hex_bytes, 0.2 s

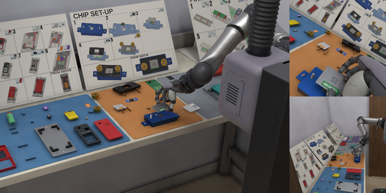R 91 827 1435, -35 91 -21, -51 0 86, 25, tips 14 13 91, 14 66 91, 5 37 55, -8 35 49. Base. Camera 872, 2 48 88, 100 -4 0

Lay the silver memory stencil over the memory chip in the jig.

7E87F485D7F47E2813DEC800800800800800800800800800800800800800800800
